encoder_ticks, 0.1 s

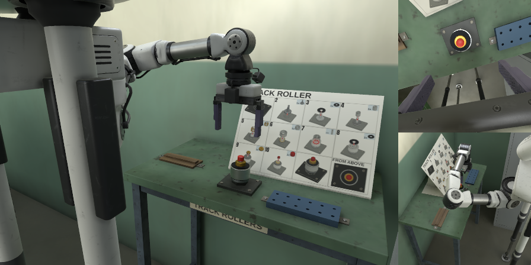R joints -40 106 71 124 66 96 97, 569 -162 188, 1 -1 -100, -8 -100 1, 110. Torso joints 618. Base. Camera -85 -439 387, 82 50 -29, 52 -85 0
1593,3252,2854,3462,2804,3137,3146,110,618,0,0,2048

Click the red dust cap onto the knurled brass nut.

done
